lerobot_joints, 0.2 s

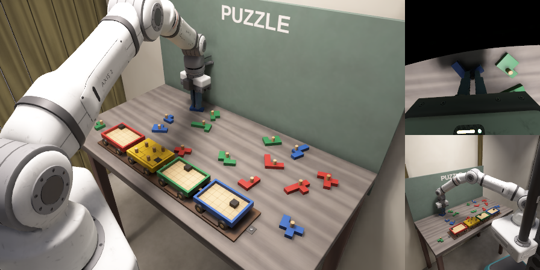R joints -39 67 57 0 56 28, 616 443 24, 0 0 -100, 19 -98 0, 10. Torso joints 434. Base. Camera 115 -399 589, 43 69 -58, 84 -55 -3
{"j1.pos": -38.6, "j2.pos": 67.1, "j3.pos": 56.7, "j4.pos": -0.1, "j5.pos": 56.4, "j6.pos": 27.8, "grip.pos": 9, "t1.pos": 434.2, "forward.pos": 0.0, "left.pos": 0.0, "turn_left.pos": 0.0}

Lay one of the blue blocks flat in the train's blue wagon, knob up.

{"j1.pos": -38.6, "j2.pos": 67.1, "j3.pos": 56.7, "j4.pos": -0.1, "j5.pos": 56.4, "j6.pos": 27.8, "grip.pos": 0, "t1.pos": 434.2, "forward.pos": -0.1, "left.pos": 0.0, "turn_left.pos": 0.0}
